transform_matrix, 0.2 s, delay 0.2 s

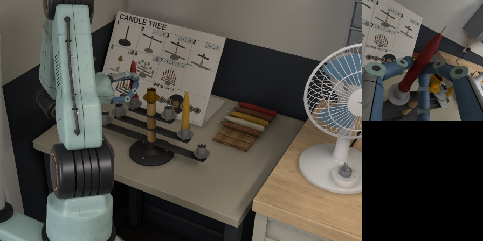R 411 158 241, 91 -40 -7, -40 -92 1, 14, tips 0 -24 147, 7 7 143, -8 7 143. Base. Camera -771 -627 1039, 74 39 -55, 48 -88 2
matrix: 0.071 -0.400 0.914 0.411 -0.018 -0.916 -0.400 0.158 0.997 0.012 -0.073 0.241; gripper: 0.014; thumb: 0.000 -0.024 0.147; index: 0.007 0.007 0.143; middle: -0.008 0.007 0.143
base: 0.000 0.000 0.000

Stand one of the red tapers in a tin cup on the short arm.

matrix: 0.072 -0.400 0.914 0.411 -0.019 -0.916 -0.400 0.158 0.997 0.012 -0.073 0.241; gripper: 0.041; thumb: 0.000 -0.033 0.147; index: 0.024 0.015 0.146; middle: -0.023 0.015 0.145
